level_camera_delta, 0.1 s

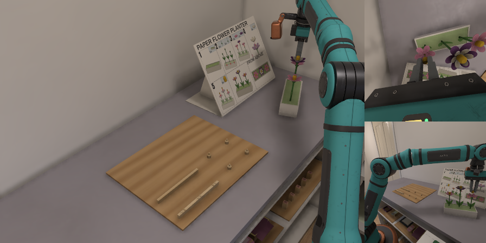R 461 628 1343, -1 100 -1, -33 -1 -94, 13. Camera 819, -1 58 81, 100 1 0

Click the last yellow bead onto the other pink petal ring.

R502504499500500500487
